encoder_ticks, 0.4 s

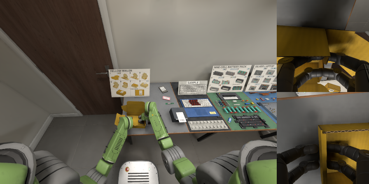R joints -16 -8 33 72 148 117 71, 457 -59 5, 1 13 -99, 6 99 13, 12, tips 18 -15 128, 18 13 128, -18 13 128, -18 -15 128. L joints -25 -13 10 106 133 94 88, 467 106 30, 48 12 -87, -6 99 11, 0, tips 17 8 130, 18 -5 129, -18 -5 129, -18 5 129. Torso joints 786. Base. Camera 109 0 811, 66 -1 -75, -1 -100 0
1868,1961,2424,2871,3729,3379,2855,12,18,-15,128,18,13,128,-18,13,128,-18,-15,128,1765,1896,2158,3253,3560,3121,3054,0,17,8,130,18,-5,129,-18,-5,129,-18,5,129,786,0,0,2048

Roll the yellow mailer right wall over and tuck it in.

1820,1904,2424,2953,3689,3295,2936,11,18,-16,127,18,12,127,-18,12,128,-18,-14,128,1762,1899,2154,3245,3557,3117,3060,0,18,-13,112,16,20,112,-18,22,106,-18,-22,106,786,0,0,2048
